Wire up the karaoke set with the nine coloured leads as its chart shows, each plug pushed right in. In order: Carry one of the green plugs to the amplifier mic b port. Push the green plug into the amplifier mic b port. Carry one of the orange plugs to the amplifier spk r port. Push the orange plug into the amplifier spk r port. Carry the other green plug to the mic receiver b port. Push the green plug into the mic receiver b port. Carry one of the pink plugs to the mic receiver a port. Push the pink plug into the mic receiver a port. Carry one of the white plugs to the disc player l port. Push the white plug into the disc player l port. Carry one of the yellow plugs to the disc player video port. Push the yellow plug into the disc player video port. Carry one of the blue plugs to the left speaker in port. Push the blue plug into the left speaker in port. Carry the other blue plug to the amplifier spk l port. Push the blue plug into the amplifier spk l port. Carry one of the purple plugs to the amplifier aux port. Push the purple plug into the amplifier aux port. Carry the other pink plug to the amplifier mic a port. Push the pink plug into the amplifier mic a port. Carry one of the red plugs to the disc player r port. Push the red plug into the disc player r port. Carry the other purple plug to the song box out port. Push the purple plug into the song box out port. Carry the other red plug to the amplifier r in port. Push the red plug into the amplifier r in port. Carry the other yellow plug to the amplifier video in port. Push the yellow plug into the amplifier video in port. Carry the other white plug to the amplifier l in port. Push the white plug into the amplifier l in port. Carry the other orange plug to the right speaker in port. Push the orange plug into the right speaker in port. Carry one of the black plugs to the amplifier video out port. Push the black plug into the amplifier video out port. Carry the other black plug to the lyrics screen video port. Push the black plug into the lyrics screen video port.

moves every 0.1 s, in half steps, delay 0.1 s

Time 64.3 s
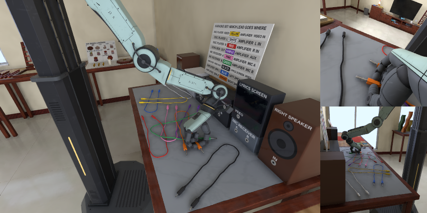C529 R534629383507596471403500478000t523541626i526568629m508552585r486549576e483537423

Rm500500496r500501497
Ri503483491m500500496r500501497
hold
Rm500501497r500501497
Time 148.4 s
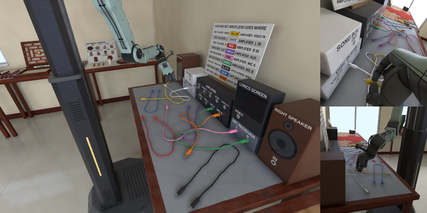C529 R518609539527595513520508402000t523544628i526568630m508555575r486552567e457542484

R525540506t502507497i501492495
R523544505t502510495i501490493
R518538504t502511494i502488492
R514526504t502513493i502487491
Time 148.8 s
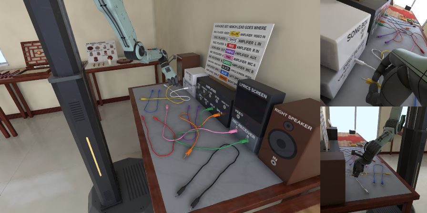C529 R523618541527596513520507402000t523544628i525568630m508555575r486552567e460539488

R507512502t502515492i503485490
Rt502517491i503483488
Rt502515492i503485490
Rt501511495i502488493m500500499r500500499
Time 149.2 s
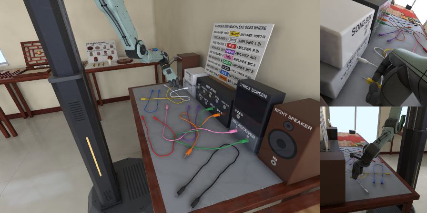C529 R525621541527595513520508402000t523544628i525568630m508555575r486552567e462538490

Rt501507497i501492495
Rt501506498
Ri502493496
R502500499m500500501r500500501
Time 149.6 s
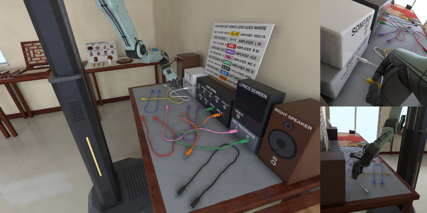C529 R525621541527595513520508402000t523544628i525568630m508555574r486552566e462538490

R510502503501496497500
R519504506502492495500
R522506507501490496500
R522506509501490496500
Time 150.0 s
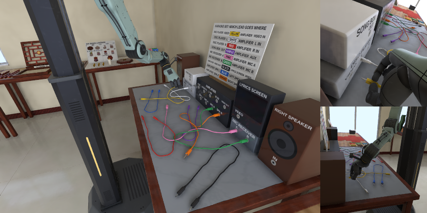C529 R527621542528595515524508403000t523544628i526568630m508555575r486552567e462538490

R524504507501494496500
R523500505501496497500
R517500505
R511500502
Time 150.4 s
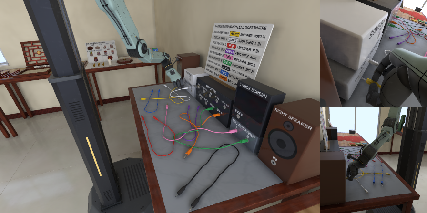C529 R533622543530594517529508405000t523544628i526568630m508555575r486552567e464536492

R509500501
R507498502
R507498502501500497500
R508498504502502495500
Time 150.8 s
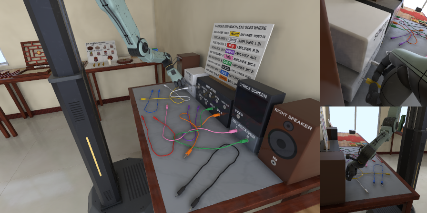C529 R534622544530594517529508405000t523544628i526568630m508555575r486552567e465535493

R508498504502502495500t501508496i501491494
R510498505501500496500t502510495i502489493
Rt502512494i502487491
Rt502514493i502485490
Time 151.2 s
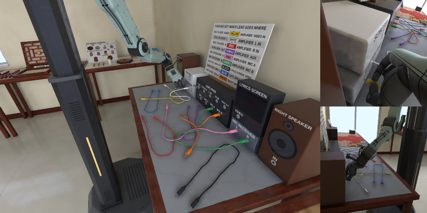C529 R536622544533593517529508405000t523544628i526568630m508555575r486552567e465535493

Rt503516492i502484489
Rt504517491i503483488
hold
Rt503513494i502487492
Rt501504498i501495497
Rt500499500i501500500
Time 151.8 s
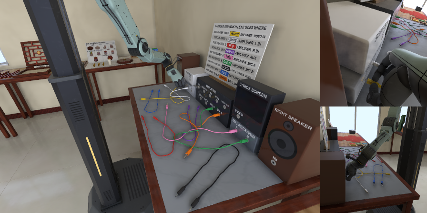C529 R536622544533593517529508405000t522544628i525568630m508555575r486552567e466535493

Ri500501500
Rt500499500i500501500
Rt501499500i500501500
Rt501497500i500503500
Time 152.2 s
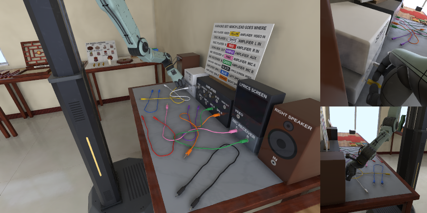C529 R536622544533593518529508405000t522543628i525569630m508555575r486552567e466535493

Rt501495500i500505500
Rt500496500
Ri499503500m500499505r500498504
Rt500500501m500499507r500498506
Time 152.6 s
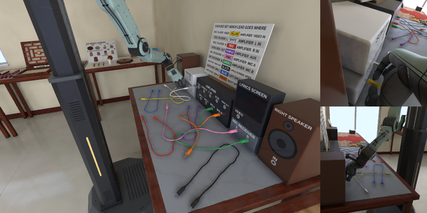C529 R536622544533593518529508405007t523538628i525574630m508555575r486552567e466535493

Rt500500501m500500507r500499506
Rm500500507r500499507
R492500496501508496500m500499506r500499506
R483502493504516492500i500500501m500499505r500498505
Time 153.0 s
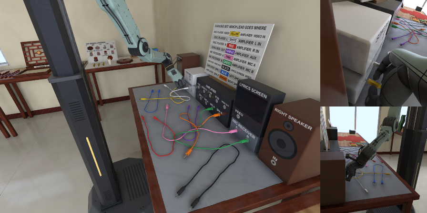C529 R536622544534592517528508404007t522538629i524575630m508554585r487550576e466535493

R479504495503518490500m500499503
R481504494501518491500
R489502498501512496500m500500501
hold
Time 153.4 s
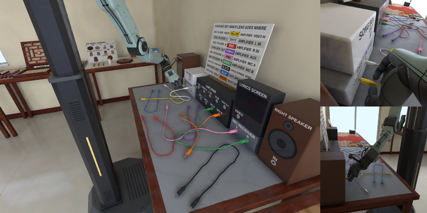C529 R533622543542590514517508402007t522538629i524575631m508552589r487548579e464534495

hold
hold
Rt500503500i500496500
Rt500504500i500495500
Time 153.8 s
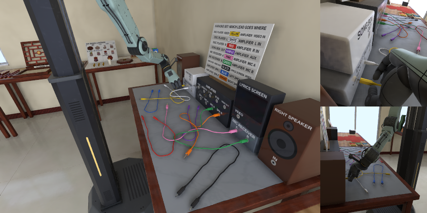C529 R532622543542590514515508401007t522538629i524575631m508553589r487548579e464534496

Rt500504500i500495500
Rt500503500i501495500
Rt500503500i501495500
Rt500498500i501495500
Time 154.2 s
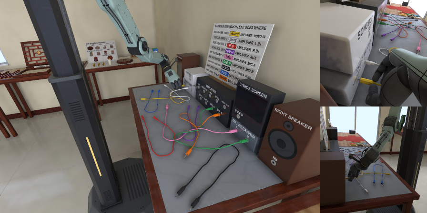C529 R532622543542590514515508401000t522542629i525568631m508553589r487548579e464534496

Rt500499500
Rt501505497i501495497m500500499r500500499
Rt501512494i501491494m500500496r500500496
Rt502516492i502488492
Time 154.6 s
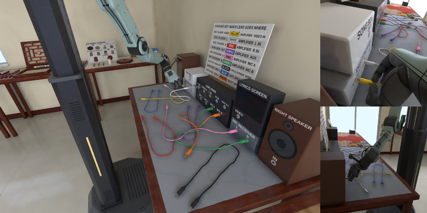C529 R532622543542590514515508401000t522542628i525565631m508553589r487548579e464534496

R503498501t502515493i503487492m500500496r500500496
R507496502t502511495i502491495m500500496r500500497
R512496504t502510496i502492496m500500496r500500497
R515496505t503512494i502490495m500500496r500501497
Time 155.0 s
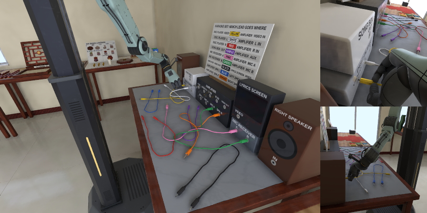C529 R533622543542590513515508401000t521544628i525564629m508553583r487548574e465534496

R518496509t503514493i502487493m500500496r500501497
R520496510t503516492i502485492m500500496r500501497
R523496511t504518490i503484490m500500497r500501497
R523494511t505520489i504482489m500501497
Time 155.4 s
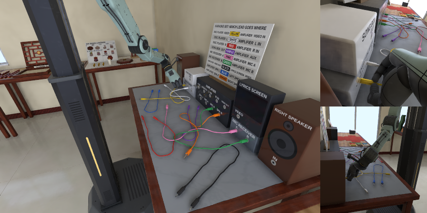C529 R534622543542590513515508401000t520545628i525564630m508553578r487549570e466532497

R524492513r500501498
Rr500502499
R518496509
R508500504
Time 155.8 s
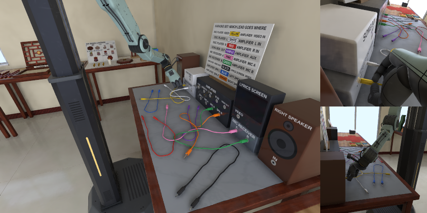C529 R534622543542590513514507401000t520545628i525565630m508554576r486551568e467532499

R505500502
R504500501
hold
hold
